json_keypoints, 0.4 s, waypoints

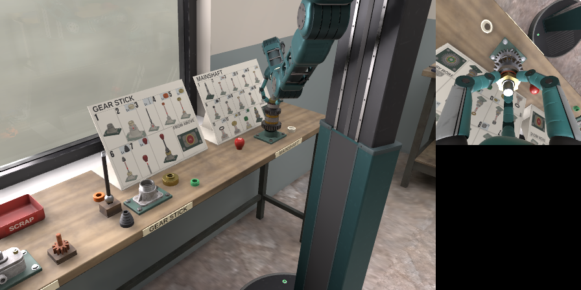R -149 -501 177, 1 0 -100, 84 55 0, 35, tips 0 -25 152, 22 13 152, -24 14 152. Base. Camera 720 752 739, -39 -80 -46, -90 43 2
{"arm": {"points": [-149.2, -501.4, 296.9, -171.7, -516.5, 176.8, -125.4, -486.1, 177.0], "thumb": [0.0, -25.4, 151.9], "index": [22.0, 12.7, 151.8], "middle": [-23.5, 13.6, 152.3]}, "base": [0.0, 0.0, 0.000]}

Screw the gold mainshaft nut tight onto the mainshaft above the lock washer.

{"arm": {"points": [-148.9, -502.0, 297.5, -165.8, -503.9, 177.4, -130.7, -499.8, 177.6], "thumb": [0.0, -5.0, 142.4], "index": [-1.9, -0.3, 138.2], "middle": [2.6, -2.1, 137.5]}, "base": [-0.1, 0.0, 0.000]}
